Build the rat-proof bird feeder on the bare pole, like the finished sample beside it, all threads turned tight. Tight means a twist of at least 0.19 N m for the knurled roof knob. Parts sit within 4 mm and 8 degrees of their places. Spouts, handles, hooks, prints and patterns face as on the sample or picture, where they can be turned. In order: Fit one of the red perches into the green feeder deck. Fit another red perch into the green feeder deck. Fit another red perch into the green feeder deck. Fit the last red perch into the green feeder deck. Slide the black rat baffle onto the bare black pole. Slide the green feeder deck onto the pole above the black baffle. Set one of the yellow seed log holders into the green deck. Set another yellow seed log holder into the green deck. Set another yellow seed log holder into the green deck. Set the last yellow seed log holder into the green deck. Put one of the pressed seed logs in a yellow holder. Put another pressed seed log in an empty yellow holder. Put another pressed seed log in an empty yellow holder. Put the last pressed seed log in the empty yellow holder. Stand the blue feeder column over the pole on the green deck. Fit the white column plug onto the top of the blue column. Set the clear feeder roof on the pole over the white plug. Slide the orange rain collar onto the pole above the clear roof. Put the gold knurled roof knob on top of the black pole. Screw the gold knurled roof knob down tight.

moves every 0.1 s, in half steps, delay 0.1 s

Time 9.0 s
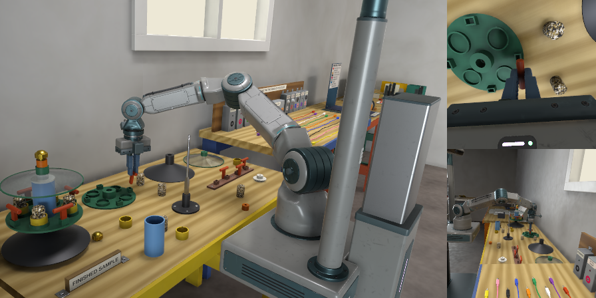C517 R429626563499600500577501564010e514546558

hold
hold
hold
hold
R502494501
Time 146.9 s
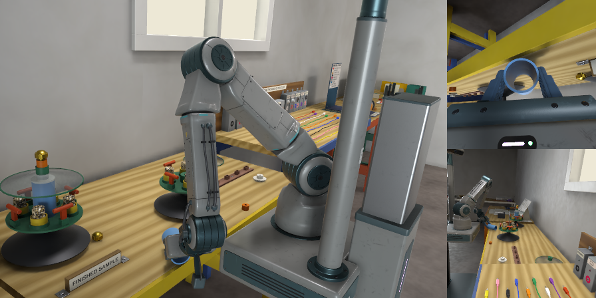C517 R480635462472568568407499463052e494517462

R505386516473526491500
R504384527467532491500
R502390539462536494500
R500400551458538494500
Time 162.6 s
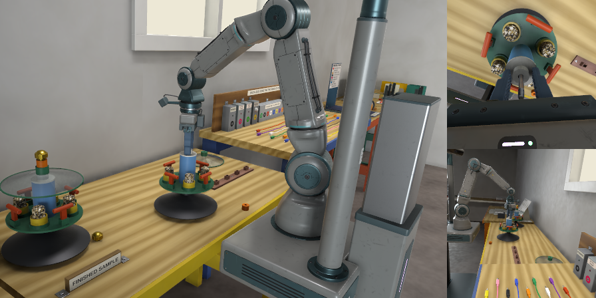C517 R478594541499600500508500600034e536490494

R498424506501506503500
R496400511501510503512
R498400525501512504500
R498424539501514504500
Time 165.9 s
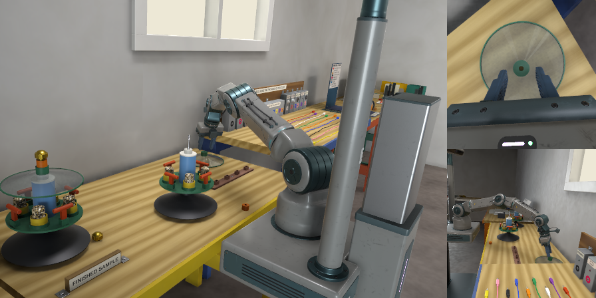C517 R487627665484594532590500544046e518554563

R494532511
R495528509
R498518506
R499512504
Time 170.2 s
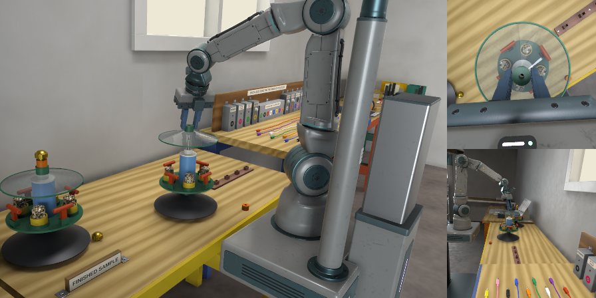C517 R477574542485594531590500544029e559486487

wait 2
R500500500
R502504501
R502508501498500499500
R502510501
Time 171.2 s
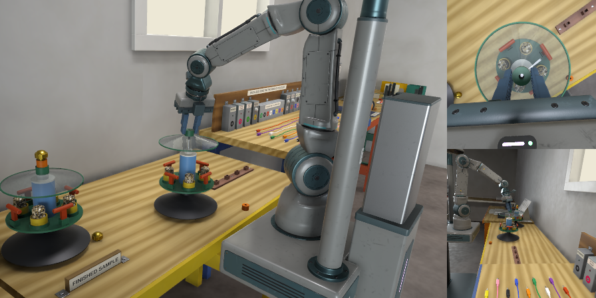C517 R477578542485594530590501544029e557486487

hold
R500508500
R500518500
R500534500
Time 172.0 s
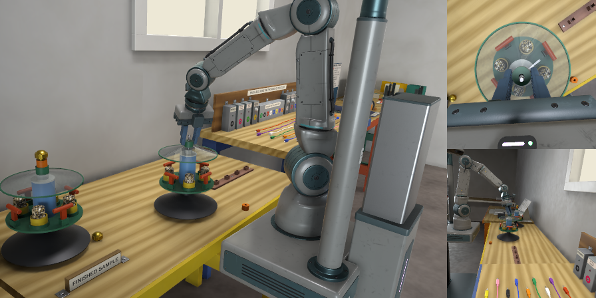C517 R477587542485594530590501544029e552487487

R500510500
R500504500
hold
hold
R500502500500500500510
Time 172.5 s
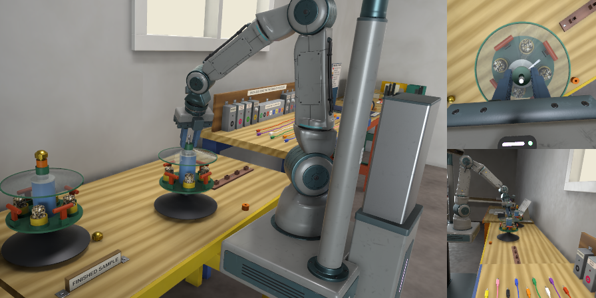C517 R477589542485594530590501544029e550487487

R500502500500500500508
hold
hold
R503490499
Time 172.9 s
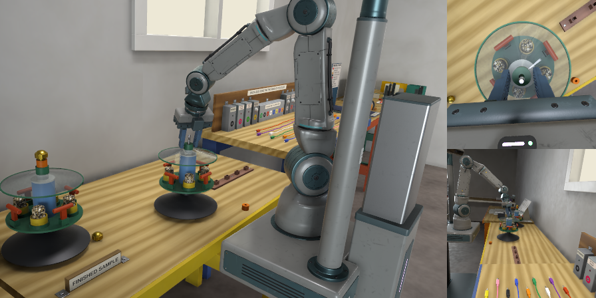C517 R477589542485594530590501544037e550487487

R504474493
R511450485498500499500
R522430478492500497500
R540430482489500496500
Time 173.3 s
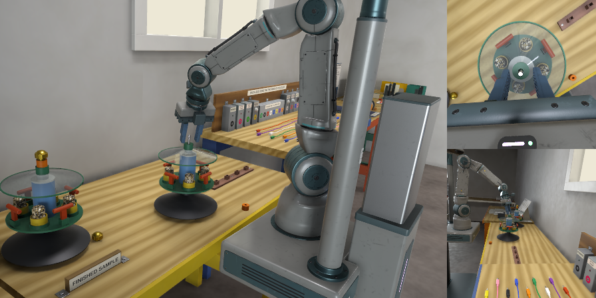C517 R479582540485594529590501544037e555486487

R558452492487500494500e573502514
R577490509486500491500
R594528523482500490500
R605556533477502488500
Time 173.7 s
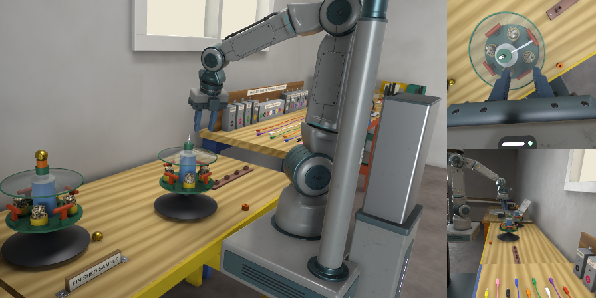C517 R491575539489597520590501544037e569487489

R606572535473500487500
R600584535473500487500
R592594533473500487500
R580604525475500487500
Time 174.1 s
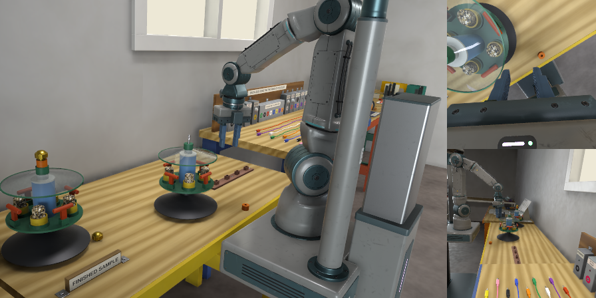C517 R509588546496600505590501544037e568487490

R566614516477500486500
R551622506480500489500
R539628498485500493500
R528620492491498495500
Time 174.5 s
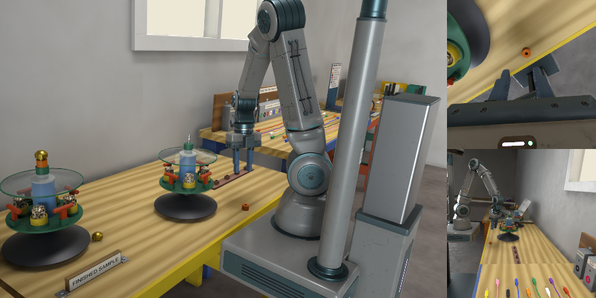C517 R523610549505599489590500543037e534491495

R518602489
R509576491500500500500e452538549
R505552491
R502528494
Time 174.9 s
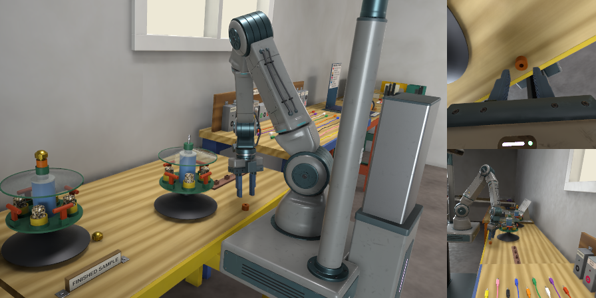C517 R528633548507599485590500543037e517501508

hold
hold
hold
hold
R500514500
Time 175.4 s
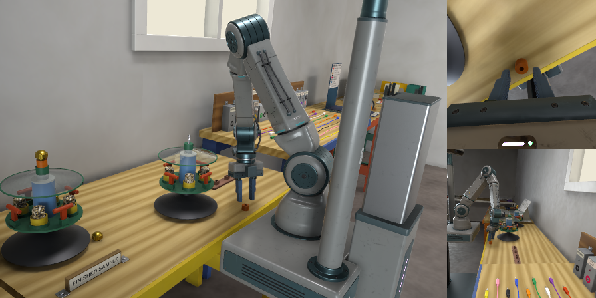C517 R528635547507599485590500543037e516502511

R501526498500498500500
R501532496
R501526496
R503518497
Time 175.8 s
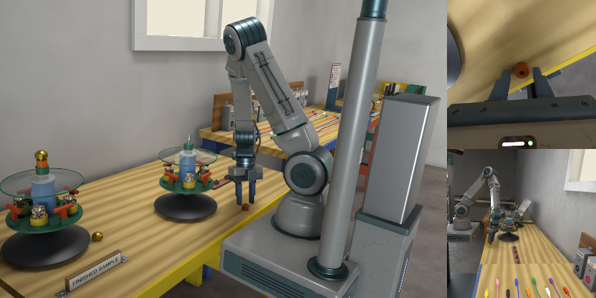C517 R528639547507599485590500544037e514505514

R501512498
hold
hold
hold
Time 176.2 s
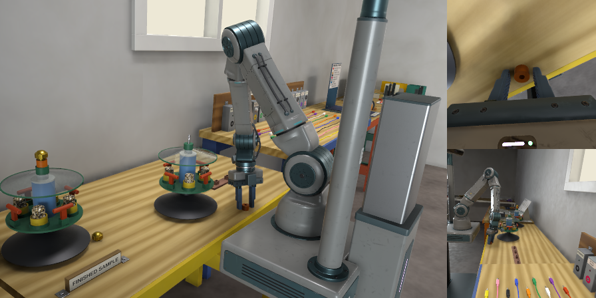C517 R528642546507599485590500544037e513506516

R500500500500500500480
hold
hold
hold
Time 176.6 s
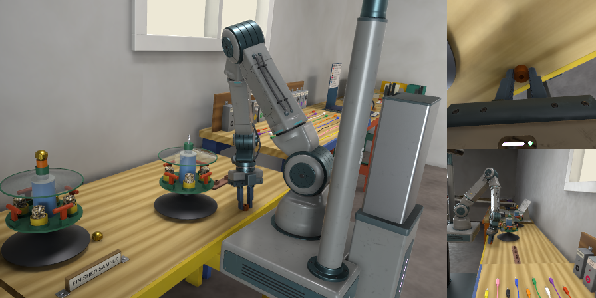C517 R528642546507599485590500544024e513506516

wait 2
R499482502
R496458505
R491420508
R486390510
R478368510
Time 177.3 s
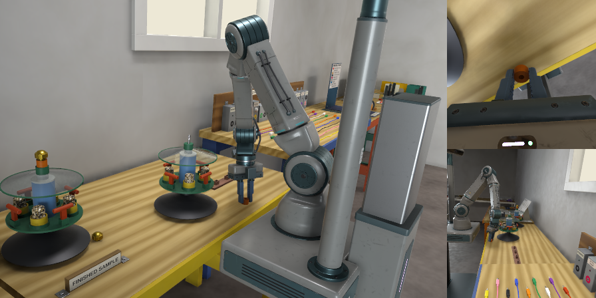C517 R528637547507599485590500544024e516502510

R470362507e584448418
R458364505
R445368501
R428378495
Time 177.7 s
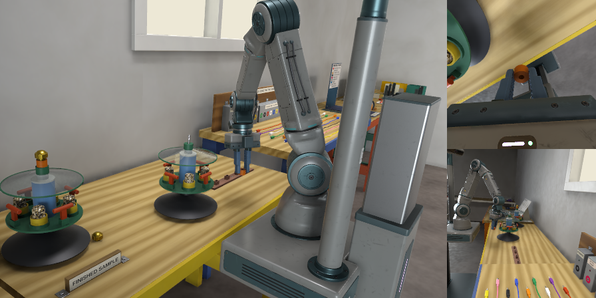C517 R521608548507599485590501544024e533491494

R411388487
R398398483
R389408480
R385426479
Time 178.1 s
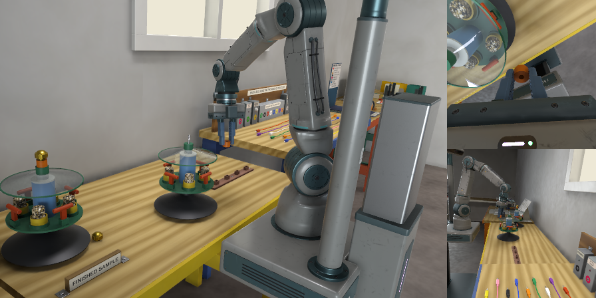C517 R508587547507599485590500544024e544488489

R384444476
R399472479
R422496482e437518486
R455516489
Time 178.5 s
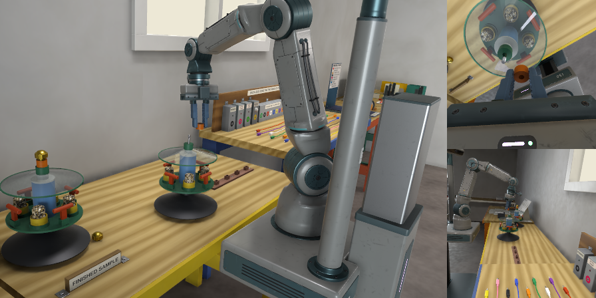C517 R484573542507599485590500544024e534490487

R480524496
R498518499
hold
hold
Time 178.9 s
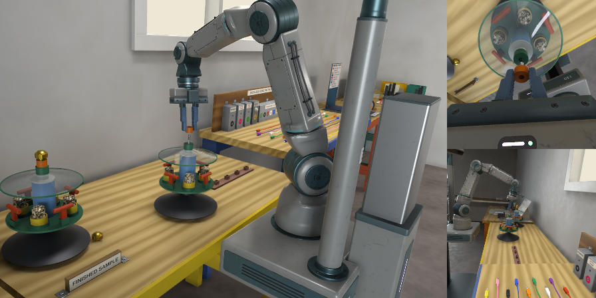C517 R478576541507599485590501544024e528492485

hold
R499500502
R499502502
R500504500
R500508500
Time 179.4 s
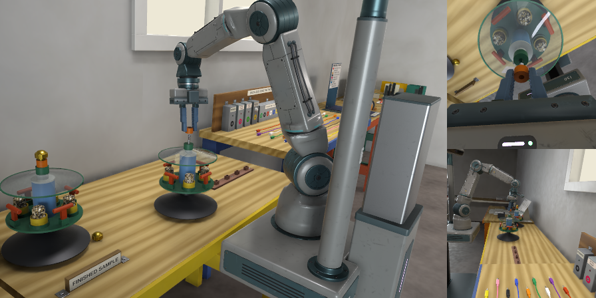C517 R478576541507599485590501544024e527492486

R500510500
R500512500
R500512500
R500512500
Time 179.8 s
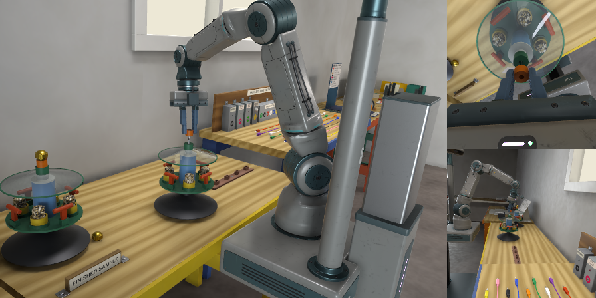C517 R478578541507599485590501544024e527492486

R500512500
R500512500
R500512500
R500512500
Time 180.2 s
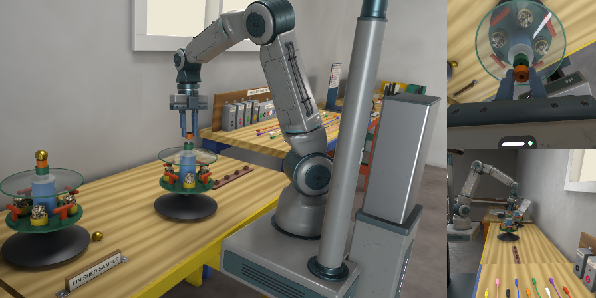C517 R478581541507599485590501544024e526493486

R500512500
R500500500
hold
hold
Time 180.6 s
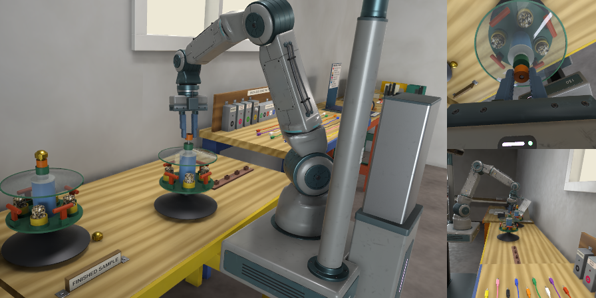C517 R478582541507599485590501544024e525493486

hold
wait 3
R500502500
R502504501502502501500
R502508501
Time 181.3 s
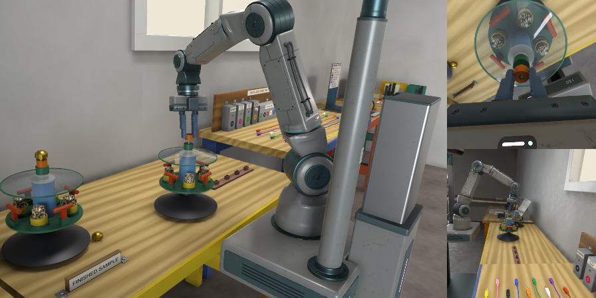C517 R478582541507599485590501544024e525493486

R500510500
R500512500
R500512500
R502510501
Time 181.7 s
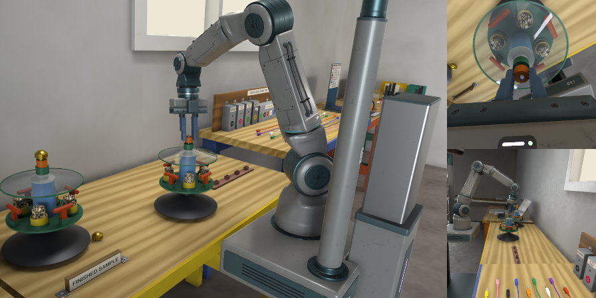C517 R478584541506599486590501543024e525493486

R500506500
hold
hold
R500500500500500500510
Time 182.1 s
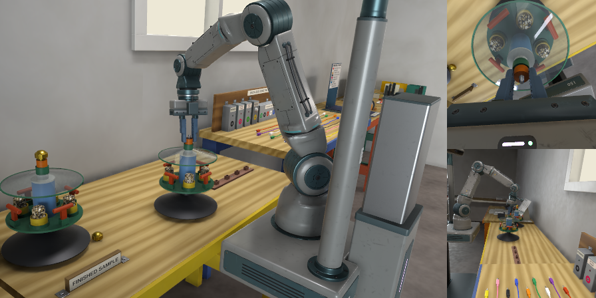C517 R478585541506599486590501543024e524493486

R500500500500500500508
hold
R499484502
R498466506
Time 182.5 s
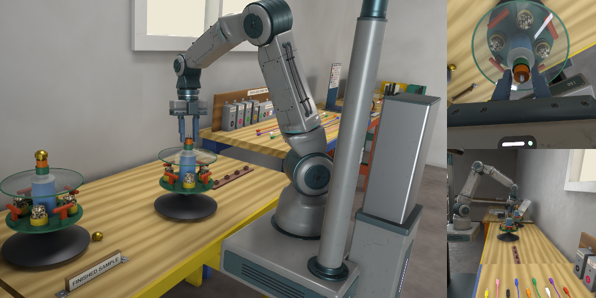C517 R478585541506599486590501543032e524493486

R489446503502494501500
R478438497505486504511
R459456476507476504500
R445488456509468505500
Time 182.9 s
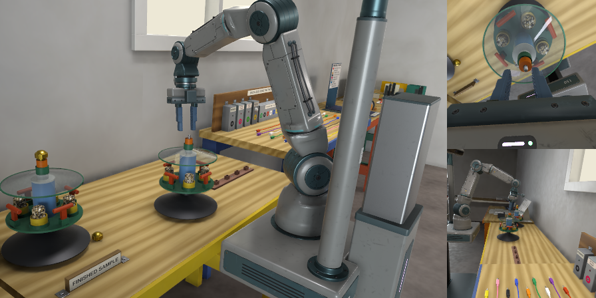C517 R476576541506599487588501547033e528492486

R430526437510458508500
R423550428513450511500
R424564424512442515500e481508468
R426570425513438517500
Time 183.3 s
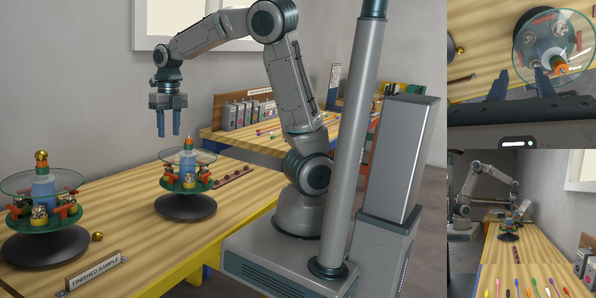C517 R463578530503600496572501569043e527492482

R430574426511436518500
R434574427510434520500
R433576429508434521500
R435578428505434523500
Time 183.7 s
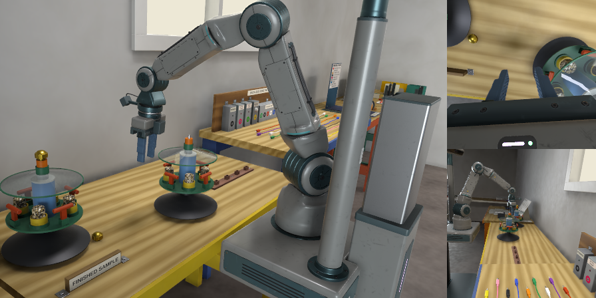C517 R447595513490599503530500595043e522494477

R438582427501436522500
R440586425499438521500
R442592426497442520500
R446594429496446520500
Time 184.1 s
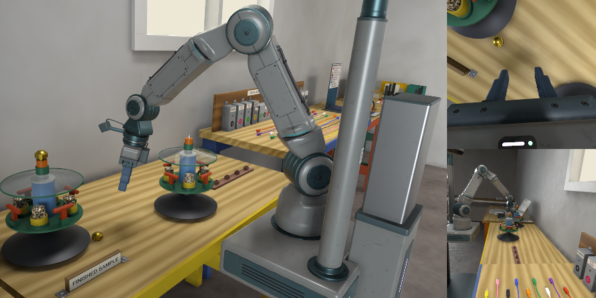C517 R434611498475597497487499599043e514498477

R453590438495456515500
R460580449496466511500e441544533
R471560467497480508500e454536523
R482540484496490505500e469526517
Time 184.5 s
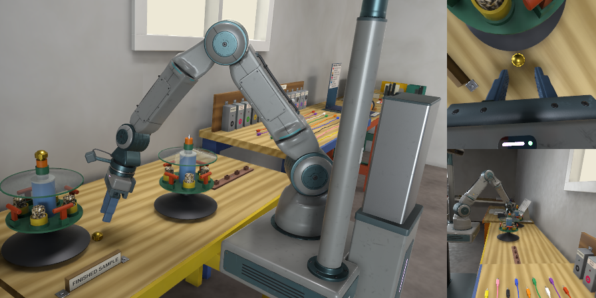C517 R425629486469594487459499591043e502506483

R491520495497496501500e485514514
R498508499e493506508
Re499500502
hold
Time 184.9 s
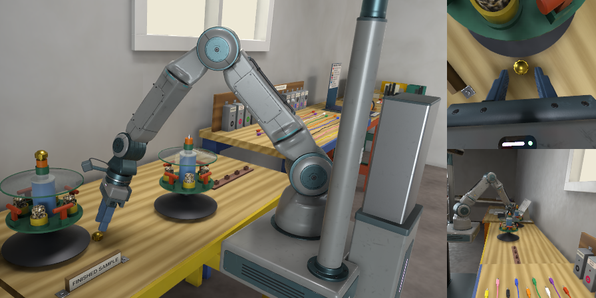C517 R424633485469594486457499590043e498510486

hold
R494516498
R489532494
R487540494
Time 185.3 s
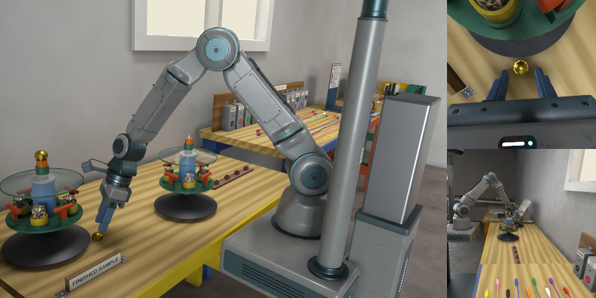C517 R423633485468594486457499590043e497510486

R489534494
R493522496
R494514498
hold
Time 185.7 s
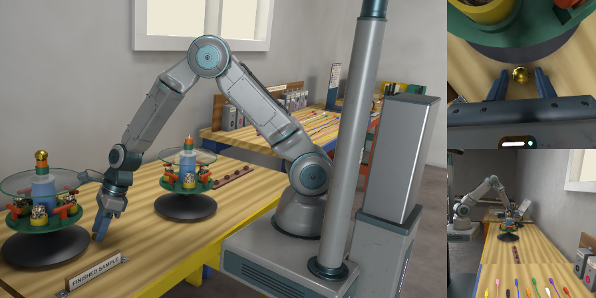C517 R421640484469594486457499590043e492515487

R500502500
hold
R500500500499500502474
hold
hold
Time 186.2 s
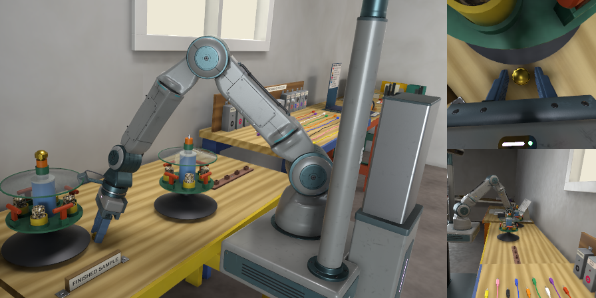C517 R421641484468594486457499590031e492516487

hold
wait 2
R505482504
R512462508
R523428514
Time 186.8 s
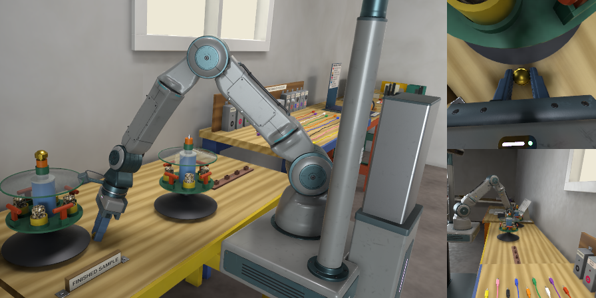C517 R421641484468594485457499590027e493515488

R534404518500498500500
R543384523500492500500
R548378527500488500500e594434491
R550378533500484500500
